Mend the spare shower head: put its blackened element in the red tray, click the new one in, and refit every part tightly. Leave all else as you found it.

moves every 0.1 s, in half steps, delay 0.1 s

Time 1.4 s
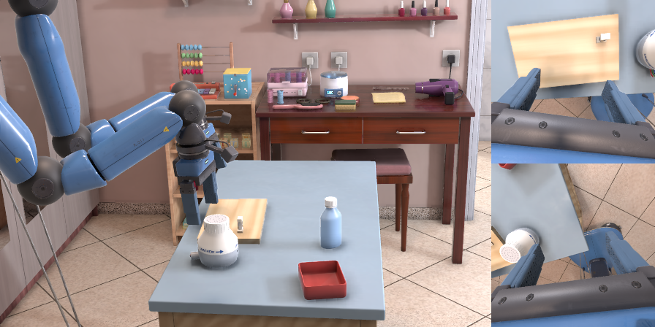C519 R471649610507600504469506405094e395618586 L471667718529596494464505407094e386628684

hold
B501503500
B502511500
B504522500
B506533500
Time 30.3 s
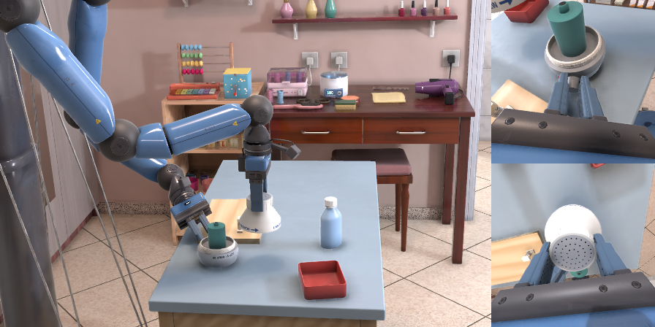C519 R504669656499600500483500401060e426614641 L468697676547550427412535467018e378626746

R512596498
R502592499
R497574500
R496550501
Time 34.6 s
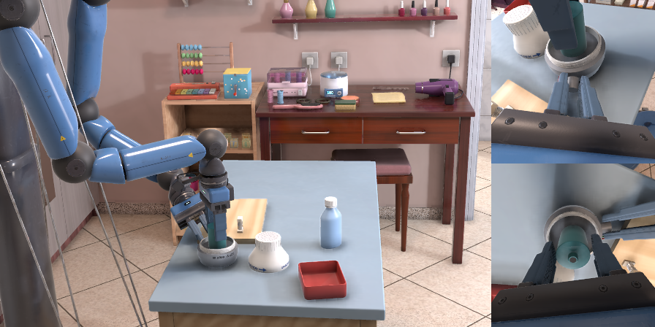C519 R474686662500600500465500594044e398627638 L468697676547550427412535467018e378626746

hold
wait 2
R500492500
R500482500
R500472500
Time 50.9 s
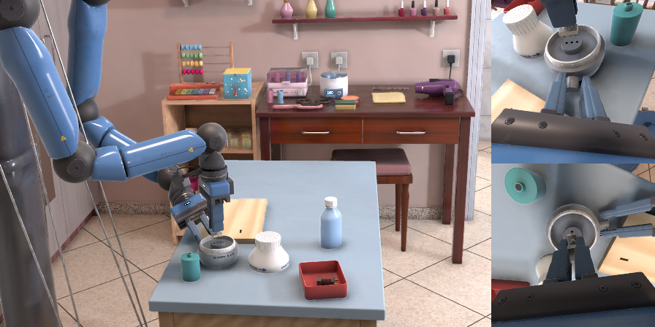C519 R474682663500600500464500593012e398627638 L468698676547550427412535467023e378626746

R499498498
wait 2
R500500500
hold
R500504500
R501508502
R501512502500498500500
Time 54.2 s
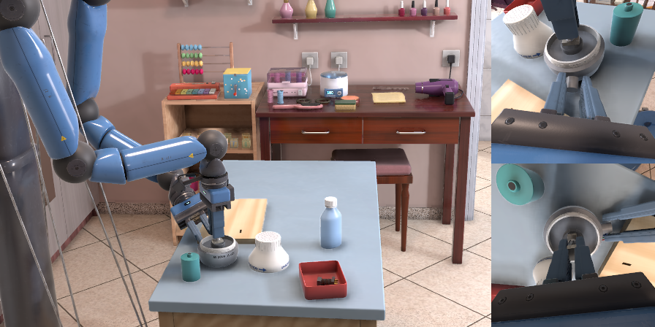C519 R474687663500600500463500593012e398627638 L468697676547550427412535467023e378626746

R500498500
R500500500
R498504501
R498504501500500500524
hold
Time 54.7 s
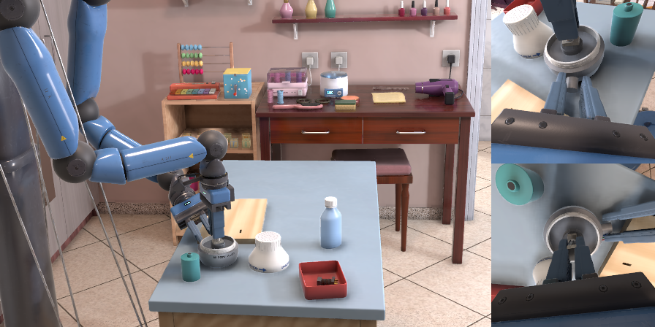C519 R474687663500600500463500593012e398627638 L468698676547550427412535467023e378626746

hold
hold
hold
hold
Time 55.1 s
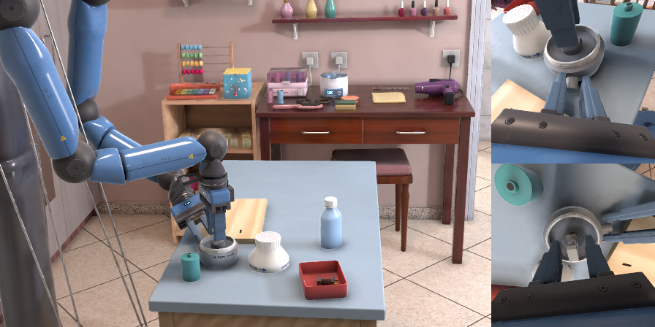C519 R474687663500600500463500593036e398627638 L468698676547550427412535467023e378626746

R499500498
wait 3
R500468500
R498440497500500500528
R483446475
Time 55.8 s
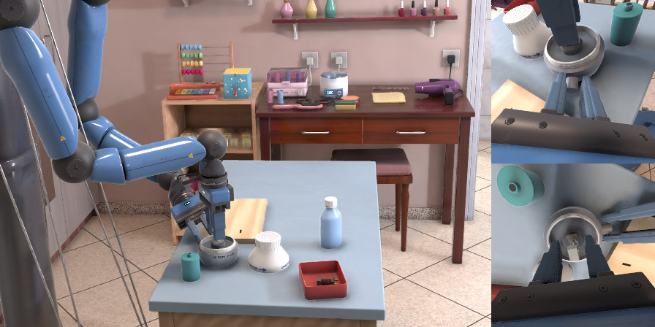C519 R474683663500600500463500593036e398627638 L468698676547550427412535467023e378626746

R463466450
R451484435
R447500430
R451518435
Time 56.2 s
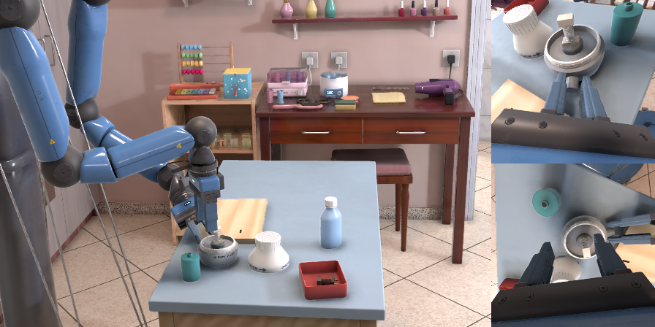C519 R466676651500600500463500593064e387629633 L468698676547550427412535467023e378626746

R459532445500500500500
R475538466
R492536486
R499522498
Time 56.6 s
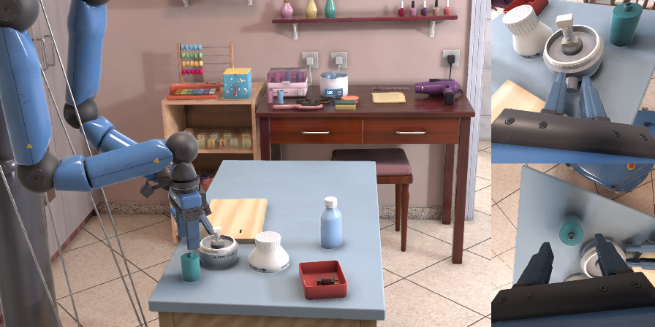C519 R458682642500600501463499593064e379629631 L468697676547550427412535467023e378626746

hold
R500500500
hold
R500502500
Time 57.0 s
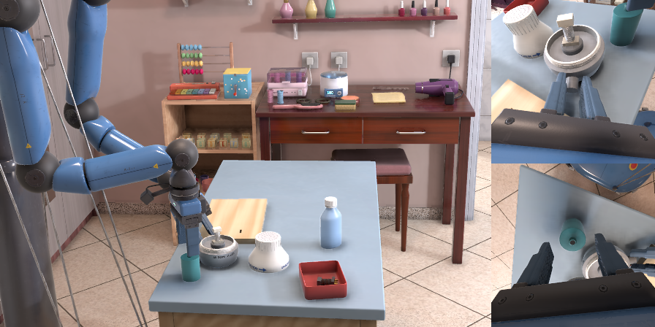C519 R458685642500600500463500593064e379629631 L468698676547550427412535467023e378626746

R500512500
R500524500
R500536500
R500542500
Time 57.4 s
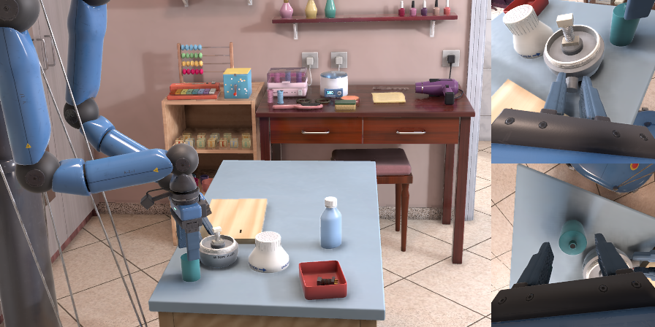C519 R458690642500600500463500593064e379629631 L468698676547550427412535467023e378626746

R502538499
R502530499
R500516500
hold
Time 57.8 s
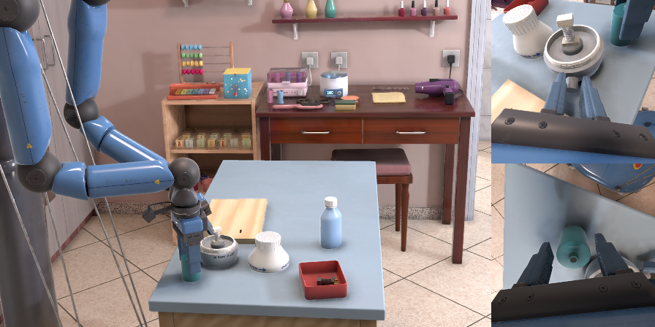C519 R459697641500600500463500593064e380629631 L468698676547550427412535467023e378626746

hold
R500498500500500500467 L500500500500500500477
hold
R500500500
hold
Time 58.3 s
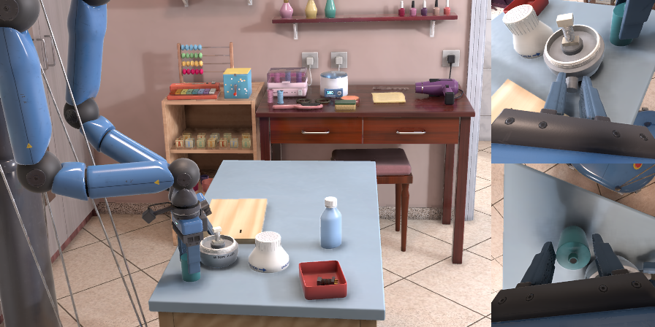C519 R458697641500600500463500593044e380629631 L468698676547550427412535467023e378626746

hold
hold
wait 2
R500482500
R500460500
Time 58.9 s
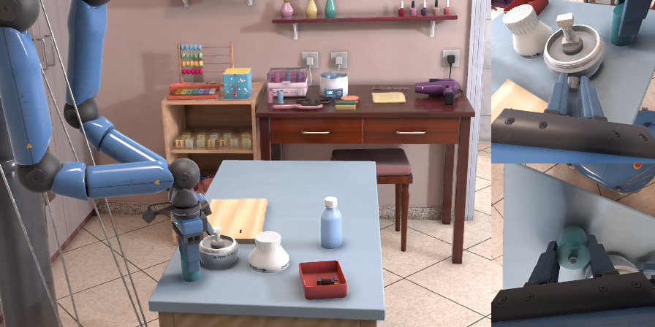C519 R458696641500600500463500593043e379629631 L468698676547550427412535467018e378626746

R500436500
R501420502
R506414508
R515416522
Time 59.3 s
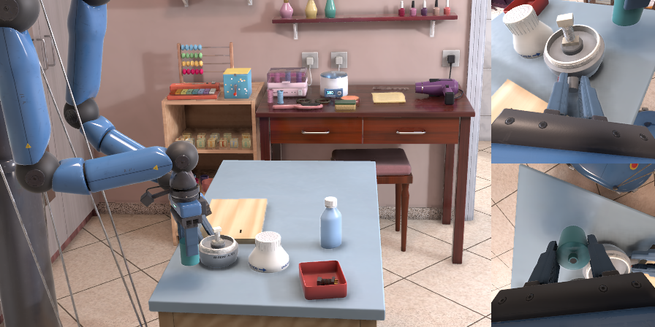C519 R459681642500600500463500593043e380629631 L468698676547550427412535467018e378626746

R532442544
R546470561
R552488571
R550498570
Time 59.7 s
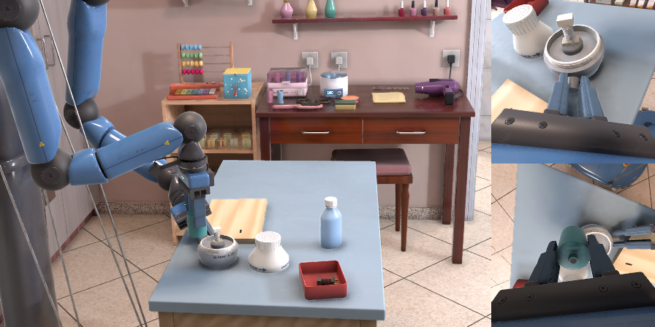C519 R466670652500600500463500593043e392628635 L468698676547550427412535467018e378626746

R539506553
R525512534
R510510515
hold
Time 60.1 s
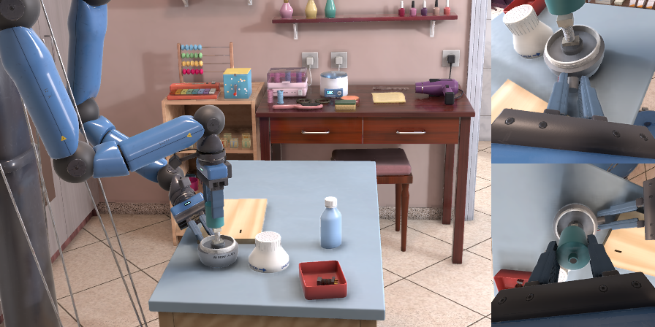C519 R474672662499600500463500593043e399626638 L468698676547550427412535467018e378626746

hold
R500522500
R501544502
R501554502
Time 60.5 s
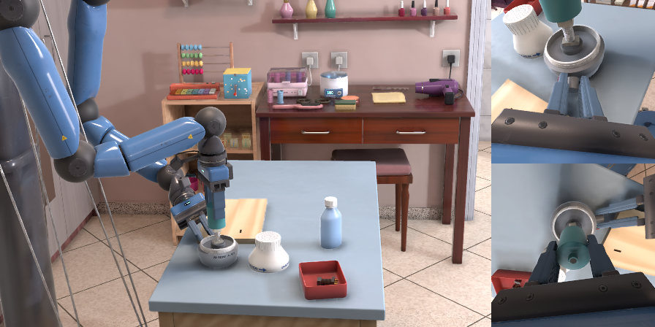C519 R474676663500600500463500593043e399626638 L468698676547550427412535467018e378626746

R500554500
R500544500
R500534500
R500526500
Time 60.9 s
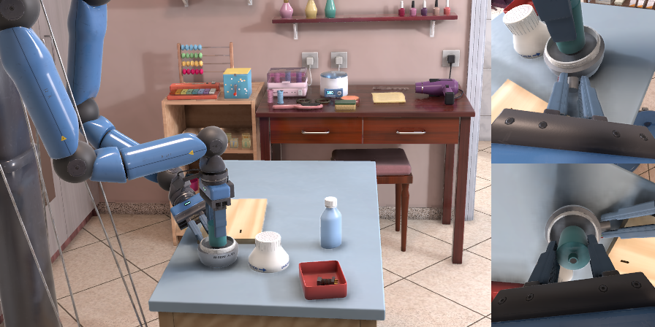C519 R474686663499600500463500593043e399626638 L468698676547550427412535467018e378626746

R500524500
R502526499
hold
R500514497
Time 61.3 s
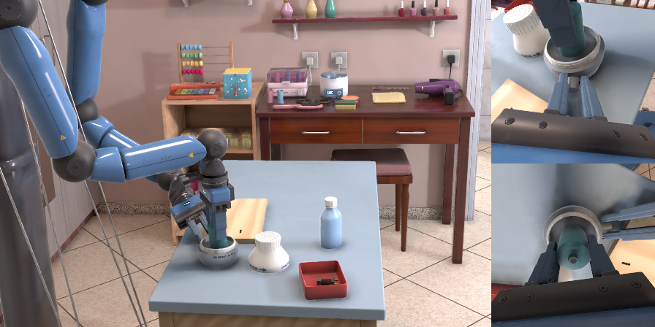C519 R474687663500600500462500593043e399626638 L468698676547550427412535467018e378626745

R500504497500500500516
R500502500
hold
hold
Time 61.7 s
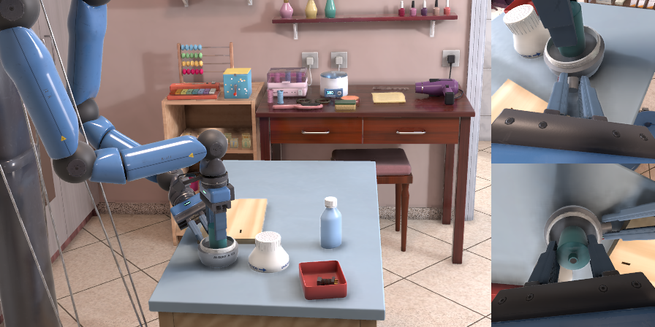C519 R474687663500600500463500593045e398627638 L468698676547550427412535467018e378626746

hold
hold
hold
hold
R499464498
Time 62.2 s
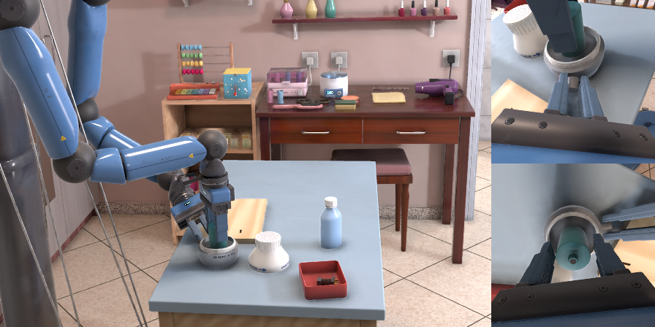C519 R474687663500600500462500593059e398627638 L468698676547550427412535467018e378626746

R503432498499496498522
R526438494499470498500
R549460491498442501500
R564480487498426501500
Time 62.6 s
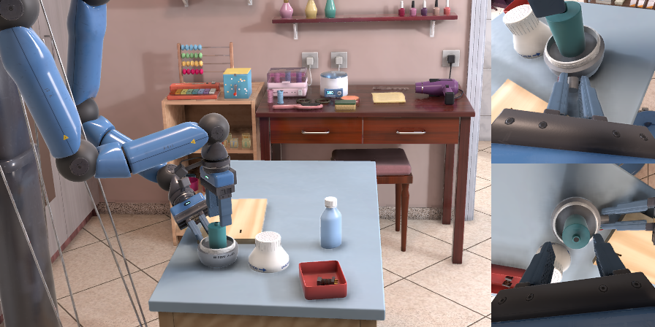C519 R478675662501600500448501586063e400626638 L468698676547550427412535467018e378626746

R568496487500420500500
R569500484500418500500
R567500485500418500500
R567506485500418500500
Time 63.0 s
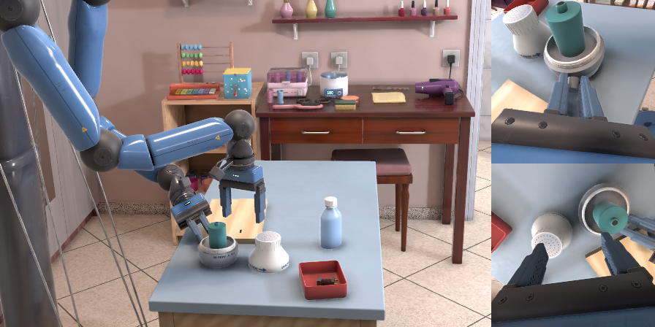C519 R493674659500600500409500541081e413621640 L468698676547550427412535467018e378626746

R564514487500422500500
R547524491499444498500
R526528494499468498500
R510520497499486498500
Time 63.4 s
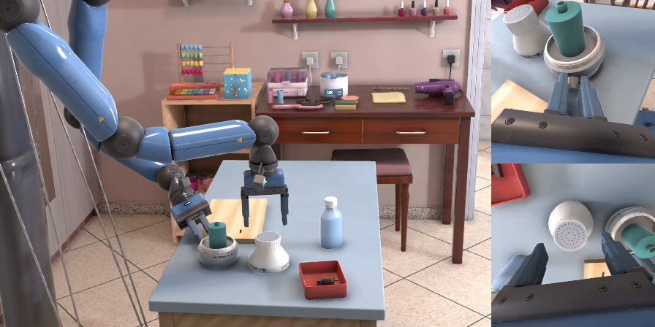C519 R505679656500600500400500491081e427614641 L468698676547550427412535467018e378626746

R502504499502496499500
R498498501
hold
hold
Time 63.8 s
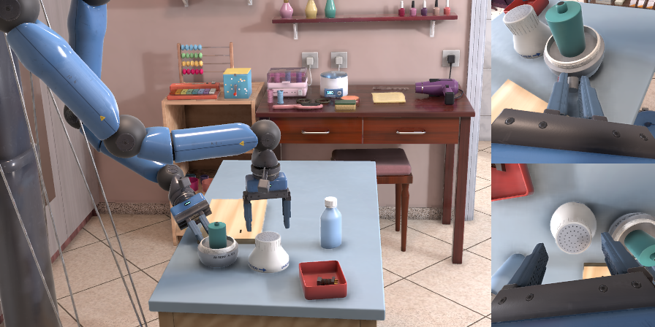C519 R506680656500600500401500489081e427614641 L468698676547550427412535467018e378626746

R500500500
R500506500
R500518500
R500530500
R499540498
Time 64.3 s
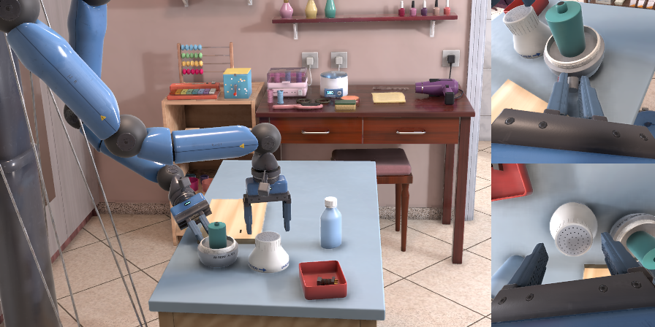C519 R506684656500600500401500489081e428613641 L468698676547550427412535467018e378626746

R497540500497500500500
R498534501
R500522500
R500510500
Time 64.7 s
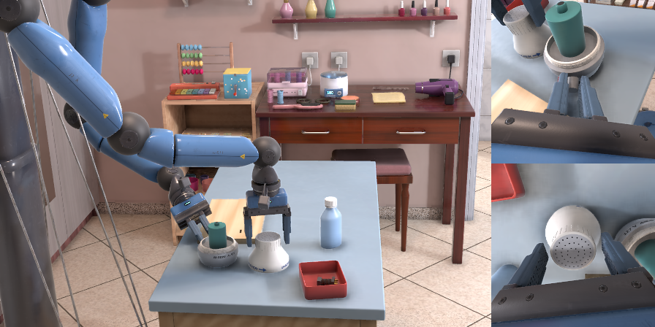C519 R506691656500600499401500489081e430612641 L468698676547550427412535467018e378626746

hold
hold
R500498500500500500467
hold
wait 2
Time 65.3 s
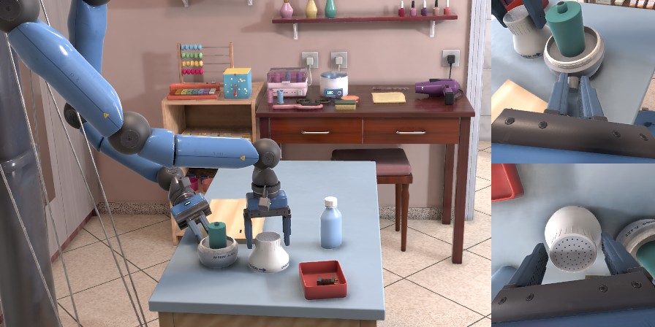C519 R506692656500600499401500489077e430612641 L468698676547550427412535467018e378626746

hold
hold
hold
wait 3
R500476500
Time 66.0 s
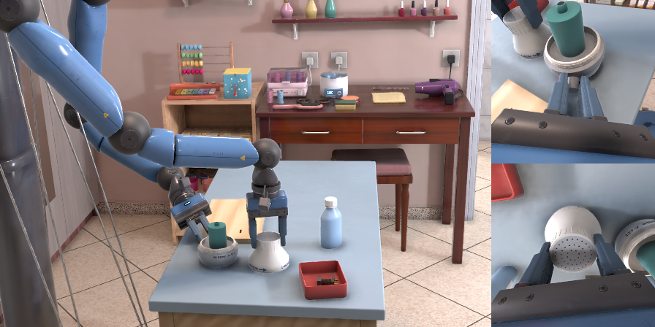C519 R506692656500600499401500489060e430612641 L468698676547550427412535467018e378626746

R500450500
R500424500
R496404501501496502500
R482398504501476502500
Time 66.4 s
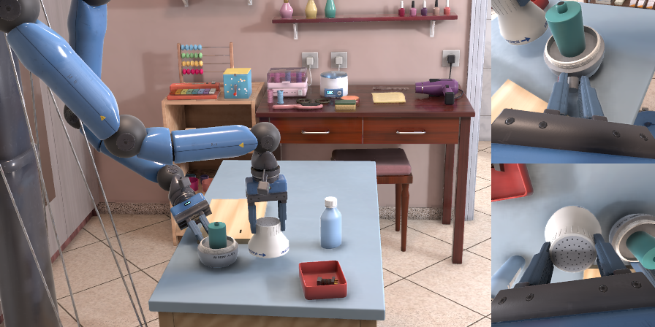C519 R506679656501600499401500489060e427614641 L468698676547550427412535467018e378626746

R468410508500454500500
R450442511500430500500
R437472514498412501500
R433492515498404501500
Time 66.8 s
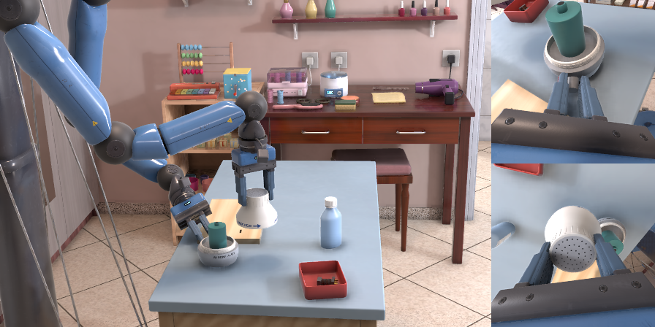C519 R495662658501600499418501442060e418619641 L468698676547550427412535467018e378626746

R433500515500404500500
R434502514500406500500
R434504514498406501500
R440520512498416501500
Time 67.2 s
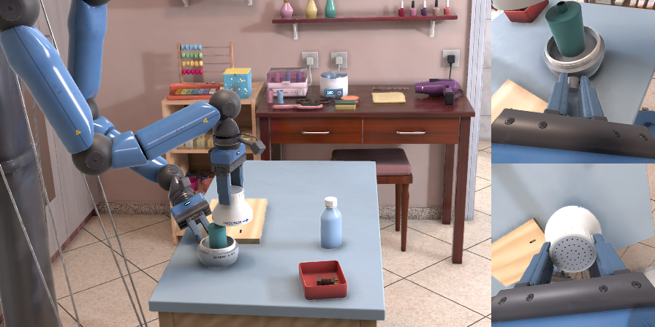C519 R481662662502600500478500403060e406624640 L468698676547550427412535467018e378626746

R451538509500432503500
R472546504500460503500
R493546501
R500538500500498500500
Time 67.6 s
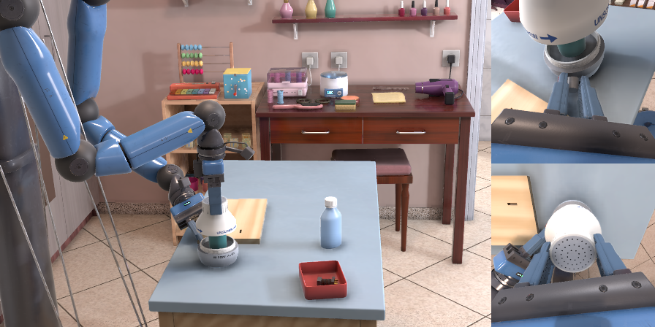C519 R474671663500600499510499401060e399626638 L468698676547550427412535467018e378626746

R500528500
R500514500
R500504500
hold
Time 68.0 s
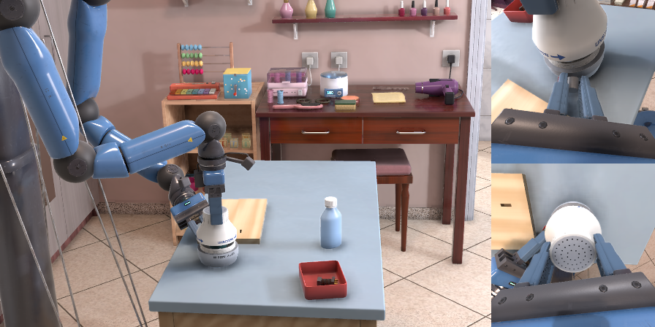C519 R474675663500600499510499401060e399626638 L468698676547550427412535467018e378626746

hold
R500508500
R500518500
R500520500
R500516500
